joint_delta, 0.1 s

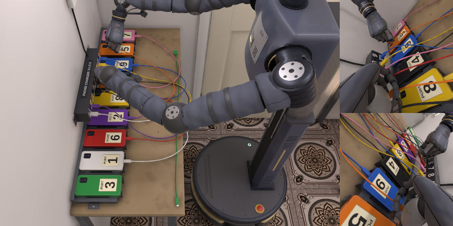R joints 44 29 -20 52 72 -79 -102, 642 -311 84, 31 -3 -95, 1 100 -2, 0, tips 18 41 107, 20 53 108, 6 46 62, -10 44 56, -22 42 51. L joints 66 7 -79 54 84 -42 -50, 651 -70 111, 28 -1 -96, -13 99 -4, 0, tips 17 -41 107, 20 -53 108, 7 -45 63, -10 -44 55, -22 -42 50. Torso joints 820. Base. Camera 398 789 1144, 0 -58 -82, -100 0 0

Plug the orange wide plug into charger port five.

Rt501511493i501489493m500500499r500500500l500500500 Lt502489493i502509494m500499500r500500501l500500500 B500500500
